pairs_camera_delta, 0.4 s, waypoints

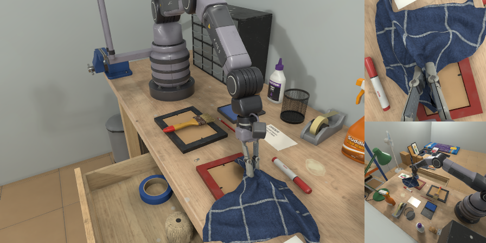R 162 108 605, 16 96 25, -95 21 -23, 2. Camera 1392, -5 -85 -53

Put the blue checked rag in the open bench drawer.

position x=-26 y=-121 z=-68 rotation rx=+3.3 ry=-1.3 rz=+0.7 grip=-2
